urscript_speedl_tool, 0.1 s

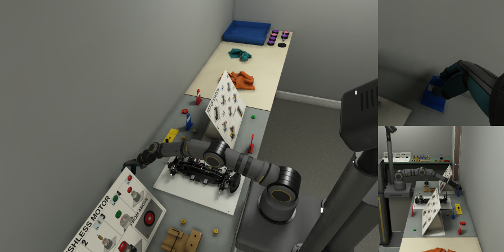R -359 979 703, -35 81 -47, -88 -11 46, 14, tips 13 25 104, 18 51 106, 3 52 106. Base. Camera 1066, -4 68 73, 100 6 0

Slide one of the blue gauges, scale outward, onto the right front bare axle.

speedl(in_tool([0.000, 0.000, 0.000, 0.00, 0.00, 0.00]), a=5)
rq_move(240)
set_thumb([0.001, 0.021, 0.000])
set_index([0.000, -0.018, -0.009])
set_middle([0.000, -0.020, -0.009])
set_base([0.000, 0.000, 0.00])
